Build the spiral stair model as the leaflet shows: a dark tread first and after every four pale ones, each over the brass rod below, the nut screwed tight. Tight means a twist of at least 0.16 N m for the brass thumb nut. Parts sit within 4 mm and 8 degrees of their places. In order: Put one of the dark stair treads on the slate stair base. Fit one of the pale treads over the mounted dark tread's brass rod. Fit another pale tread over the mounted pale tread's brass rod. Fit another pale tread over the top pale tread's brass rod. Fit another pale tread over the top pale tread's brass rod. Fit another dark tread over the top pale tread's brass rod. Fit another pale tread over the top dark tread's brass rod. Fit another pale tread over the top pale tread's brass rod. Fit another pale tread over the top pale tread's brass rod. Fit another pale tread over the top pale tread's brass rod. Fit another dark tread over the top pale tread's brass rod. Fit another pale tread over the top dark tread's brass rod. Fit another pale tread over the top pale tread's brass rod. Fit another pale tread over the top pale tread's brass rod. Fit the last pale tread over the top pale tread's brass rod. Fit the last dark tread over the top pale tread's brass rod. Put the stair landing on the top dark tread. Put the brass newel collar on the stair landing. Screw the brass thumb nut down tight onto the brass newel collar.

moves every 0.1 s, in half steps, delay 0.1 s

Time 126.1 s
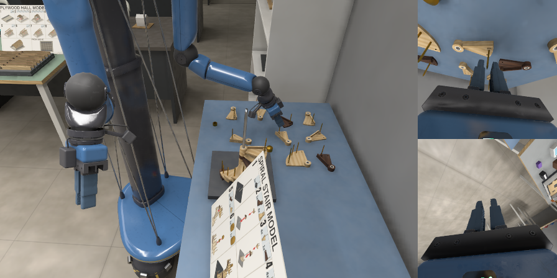C540 R432622341490587451571471436016e413616431 L577693502549587510480500598016e477616520

L510522502
L503510501
L500502500
hold
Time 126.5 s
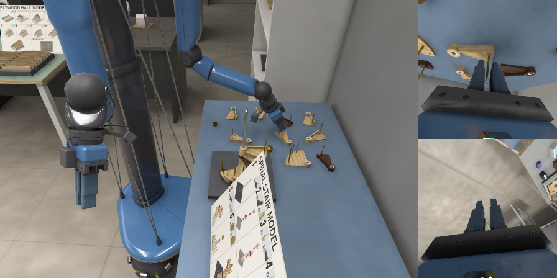C540 R432622341490587451571471436016e413616431 L579696503549587510480500598016e479616519

hold
L500500500500500500484
hold
hold
hold
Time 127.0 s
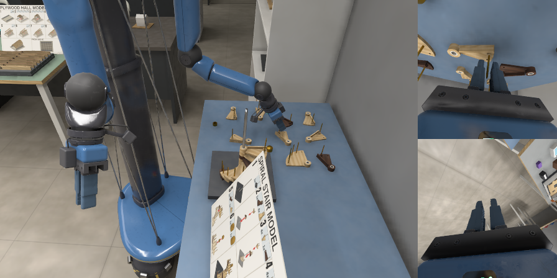C540 R432622341490587451571471436016e413616431 L579696503549587510480500598016e479616519

hold
hold
L500494500
L500474500
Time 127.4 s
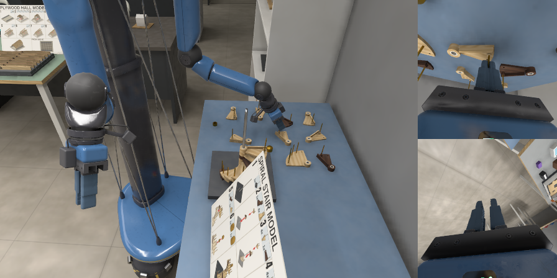C540 R432622341490587451571471436016e413616431 L578696503549587510480500598003e479616519

L499448498
L489422483500508500500
L480404463502520499500
L471406445500532500500
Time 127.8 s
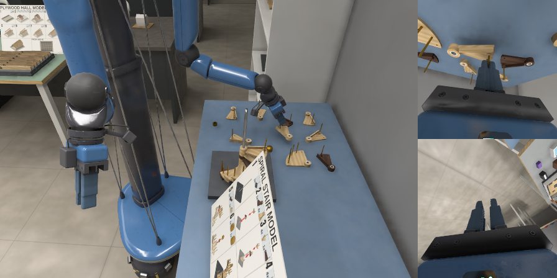C540 R433622341490587451571471436016e413616431 L577683500549587508484500599003e473616521

L465418432500542500500
L464426426500550500500
L465430424500552500500
L464430422498552501500
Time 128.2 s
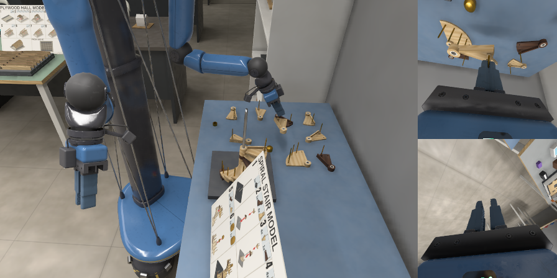C540 R432622341490587451571471436016e413616431 L569664485549587492517500599003e468615525

L465430424498554501500
L468428424500554500500
L469426426500554500500
L472424429498554501500
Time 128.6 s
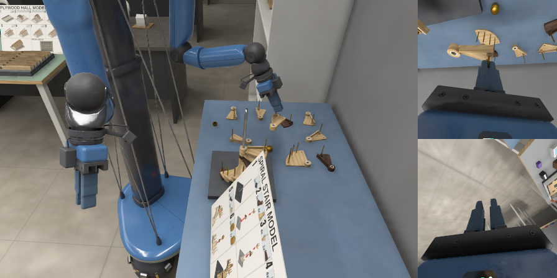C540 R432622341490587451571471436016e413616431 L562648468542587473554500584003e471616525

L475424430499556503500
L477420434501558502500
L479418439500558500500
L481418443500558500500
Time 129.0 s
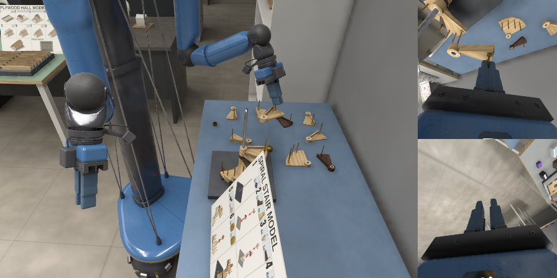C540 R432622341490587451571471436016e413616431 L556631454527587458584500554003e483616517

L482422449500556500500
L486440462499548503500
L491460478499536503500
L496480491500520500500
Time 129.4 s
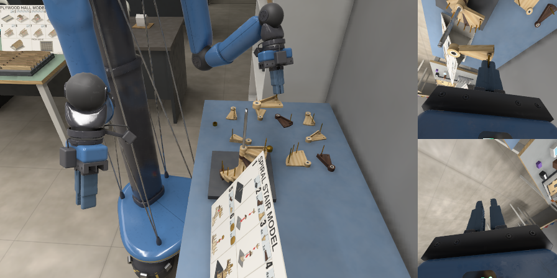C540 R432622341490587451571471436016e413616431 L552616444509587451598500518003e497615508

L499494498
hold
hold
L488500494
